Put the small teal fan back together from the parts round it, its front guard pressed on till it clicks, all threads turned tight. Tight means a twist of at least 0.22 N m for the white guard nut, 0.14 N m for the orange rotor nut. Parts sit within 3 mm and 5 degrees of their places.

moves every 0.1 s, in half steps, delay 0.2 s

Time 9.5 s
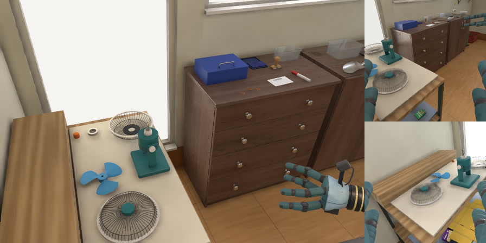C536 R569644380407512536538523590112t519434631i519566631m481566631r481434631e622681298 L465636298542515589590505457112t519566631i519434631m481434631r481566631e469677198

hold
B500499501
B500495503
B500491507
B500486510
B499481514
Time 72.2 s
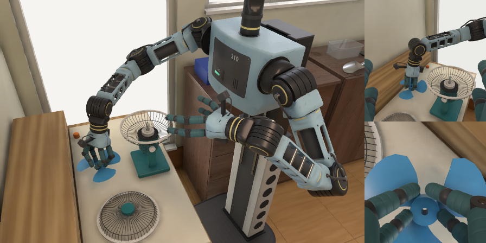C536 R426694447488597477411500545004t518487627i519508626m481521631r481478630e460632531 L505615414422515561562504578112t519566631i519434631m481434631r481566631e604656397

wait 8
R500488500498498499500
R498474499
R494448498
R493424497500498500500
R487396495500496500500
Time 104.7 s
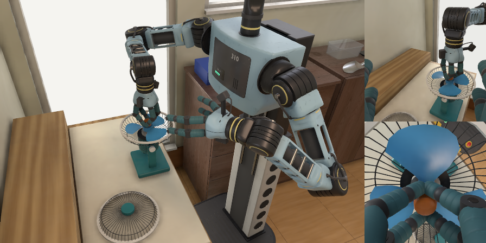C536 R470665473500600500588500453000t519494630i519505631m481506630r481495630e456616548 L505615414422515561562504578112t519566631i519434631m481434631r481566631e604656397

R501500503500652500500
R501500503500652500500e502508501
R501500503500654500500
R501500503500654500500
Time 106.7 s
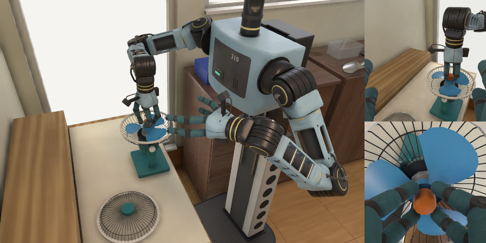C536 R470665473499600500433500574013t519485631i519515631m481515631r481485631e458625547 L505615414422515561562505578112t519566631i519434631m481434631r481566631e604656396

R501498503500474500500
R501500503500426500500
R502500501500382500500
R502500501500358500500
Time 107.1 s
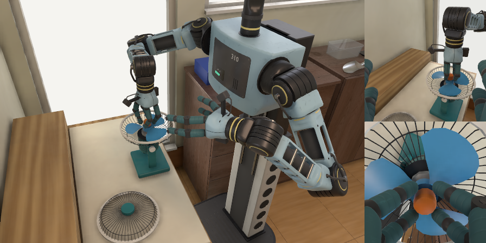C536 R470665473499600500427500568014t519485631i519516631m481515631r481484631e458625547 L505615414422515561562504578112t519566631i519434631m481434631r481566631e604656396

R502498501500350500500
R501498503500348500500
R501498503500346500500e495480502
R501500503500346500500
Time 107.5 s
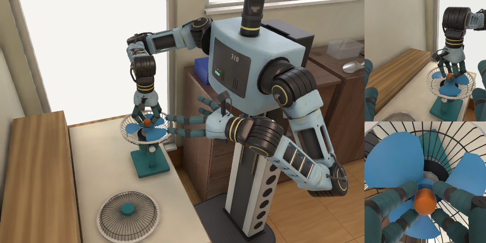C536 R470665473500600500400500506015t519485631i519516631m481515631r481484631e457623547 L505615414422515561562504578112t519566631i519434631m481434631r481566631e604656396

R502500501500348500500
R502500501502348501500
R502498501500348500500
R501498503500346500500
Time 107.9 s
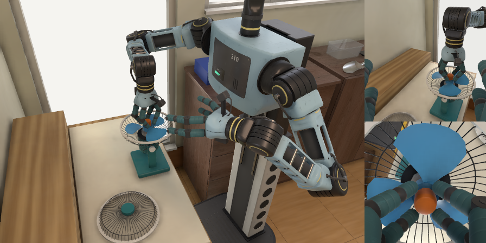C536 R470665473500600500442500418015t519485631i519516631m481515631r481484631e457621548 L505615414422515561562504578112t519566631i519434631m481434631r481566631e604656396

R501498503500348500500e497484501
R501500503500348500500
R501500503500348500500
R502500501500346500500
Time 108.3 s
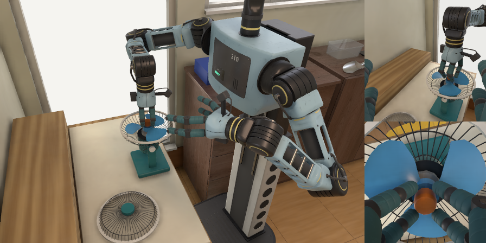C536 R470665473500600500528500404015t519485631i519516631m481515631r481484631e456619548 L505615414422515561562505578112t519566631i519434631m481434631r481566631e604656396

R502498501500346500500
R502498501500348500500
R499498502499348502500e497482497
R499500502499348502500
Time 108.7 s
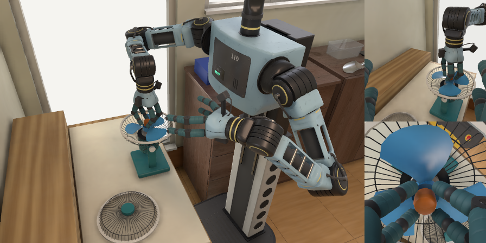C536 R470665473500600500592500462015t519485631i519516631m481515631r481484631e456617548 L505615414422515561562504578112t519566631i519434631m481434631r481566631e604656397

R501500503499348502500
R504500501500348500500
R502498501500346500500t500505500i500495500m500495500r500504500
R502498501500346500500
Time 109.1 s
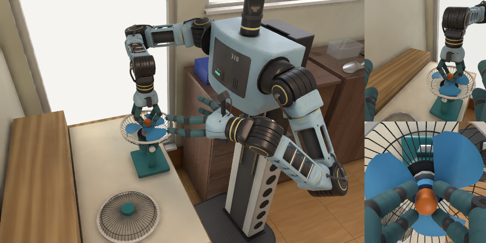C536 R470665473500600500588500548015t519485631i519516631m481515631r481484631e455615549 L505615414422515561562504578112t519566631i519434631m481434631r481566631e604656397

R501498503500374500500t500505500i500494500m500495500r500504500
R501500503500422500500t500505500i500494500m500495500r500504500
Rt500505500i500494500m500495500r500504500
Rt500505500i500494500m500495500r500504501
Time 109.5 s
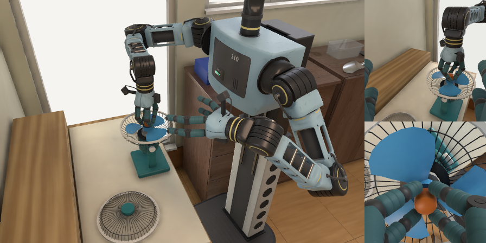C536 R470665473500600500524500597004t519490631i519510631m481511631r481488631e455614548 L505615414422515561562504578112t519566631i519434631m481434631r481566631e604656397

R502500501499526502500i500499500m500500499r500504501
R502500501499574502500t500504498i500494497m500494497r500504498e500500500
R502502501500618500500t500508495i500486493m500486493r500511494
R501502503500642500500t500513493i500480489m500480490r500517490
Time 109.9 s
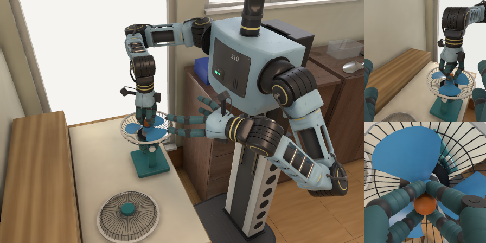C536 R470665473500600500524500597000t519494632i519508632m481509632r481491632e455614548 L505615414422515561562505578112t519566631i519434631m481434631r481566631e604656397

R501500503500650500500t500514493i500478488m500480489r500518490
R501500503500652500500i500479488e501506503
R499500502500654500500
R499500502500654500500
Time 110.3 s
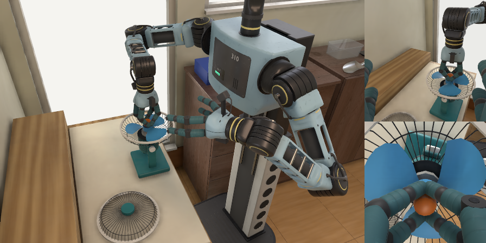C536 R470665473500600500587500550000t519495630i519506631m481505630r481494630e455615548 L505615414422515561562504578112t519566631i519434631m481434631r481566631e604656397

R501500503500654500500r500516491
R501498503500652500500t499511494i500481489
R501498503500652500500
R501498503500652500500e501506498
